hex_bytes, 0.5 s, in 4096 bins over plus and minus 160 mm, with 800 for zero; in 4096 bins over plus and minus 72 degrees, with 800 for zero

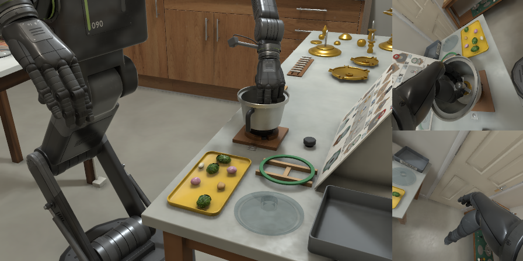R -219 264 614, 0 100 0, 76 0 -65, 96, tips 15 -12 123, 21 106 124, 4 106 125, -13 107 122, -28 104 102. L 175 493 1092, 0 100 0, 9 0 100, 17, tips 16 -31 124, 23 -63 125, 6 -64 125, -10 -41 57, -22 -41 52. Base. Camera 584, -1 46 89, 100 3 0

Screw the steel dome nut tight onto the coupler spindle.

8037FC7FD8008008000008008008008008008008008008008008008008008008007FF8098057FA7F9C56F9F8008008008008008008008008008077DF7E77F67EB7ED800800800
